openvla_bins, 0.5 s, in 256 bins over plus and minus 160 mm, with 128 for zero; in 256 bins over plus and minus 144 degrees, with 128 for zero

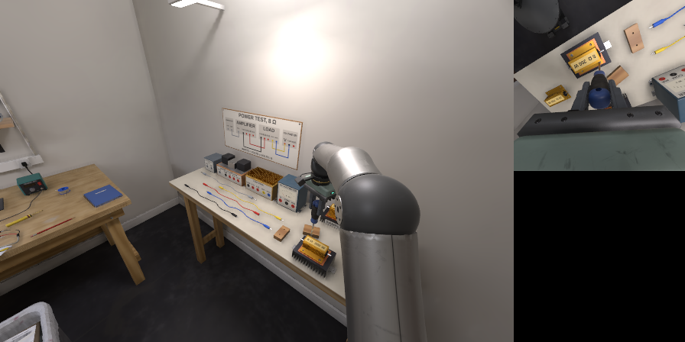R 220 141 716, 2 88 48, -47 -42 78, 31. Base. Camera 684, 0 -88 -47

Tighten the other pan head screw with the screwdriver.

128 127 129 128 179 155 50 128 128 128
